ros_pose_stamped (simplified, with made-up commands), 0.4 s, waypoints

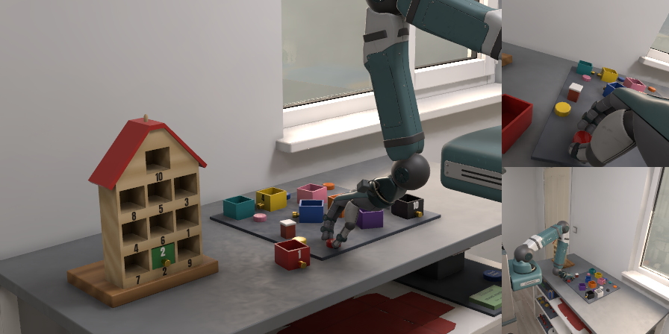R 465 133 27, 19 40 -89, 97 -24 10, 24, tips 16 29 124, 21 66 125, 4 69 126. Base. Camera -755 1270 638, 77 -58 -26, -61 -79 -3
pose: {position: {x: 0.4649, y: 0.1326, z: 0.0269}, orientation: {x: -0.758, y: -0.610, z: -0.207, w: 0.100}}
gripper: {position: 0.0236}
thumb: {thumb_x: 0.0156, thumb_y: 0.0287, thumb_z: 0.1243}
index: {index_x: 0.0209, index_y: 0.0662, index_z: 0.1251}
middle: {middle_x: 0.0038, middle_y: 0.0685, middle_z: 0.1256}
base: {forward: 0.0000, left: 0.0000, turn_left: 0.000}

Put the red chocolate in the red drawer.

pose: {position: {x: 0.4655, y: 0.1486, z: 0.0581}, orientation: {x: -0.747, y: -0.623, z: -0.205, w: 0.104}}
gripper: {position: 0.0075}
thumb: {thumb_x: 0.0154, thumb_y: 0.0327, thumb_z: 0.1228}
index: {index_x: 0.0209, index_y: 0.0650, index_z: 0.1243}
middle: {middle_x: 0.0038, middle_y: 0.0649, middle_z: 0.1244}
